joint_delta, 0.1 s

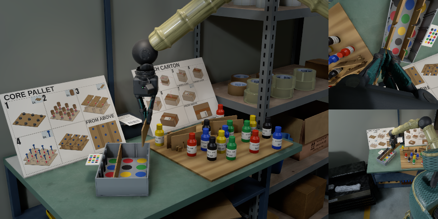R joints 125 11 22 79 -30 -53 -82, 883 -165 183, -1 0 -100, 96 27 -1, 3. Torso joints 731. Base. Camera 368 1042 670, 33 -88 -33, -94 -35 0

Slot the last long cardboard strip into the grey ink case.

R476466524473499493490497 B500500500
